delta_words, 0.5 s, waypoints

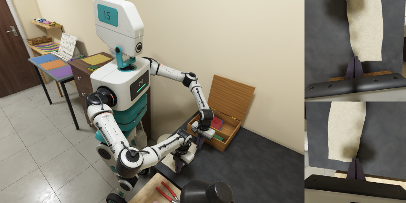R 142 859 563, -1 100 0, 74 1 -67, 2. L 294 860 726, -1 100 0, -74 -1 67, 2. Base. Camera 883, 0 58 82, 100 0 0

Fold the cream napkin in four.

R right 0 open 12 L right 0 open 12 B500500500
